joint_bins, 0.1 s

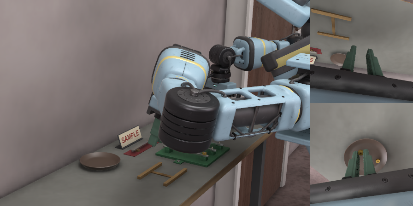R joints 116 54 -89 109 -94 88 -15, 495 -268 49, 2 0 -100, 94 -33 1, 10. L joints 124 71 -81 137 -97 92 -115, 418 298 141, 29 4 -96, 0 100 4, 24. Torso joints 354. Base. Camera -168 1343 570, 48 -84 -27, -87 -50 3

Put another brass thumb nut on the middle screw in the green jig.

128 127 129 137 123 125 109 1 128 128 128 128 128 128 128 55 128 128 128 128
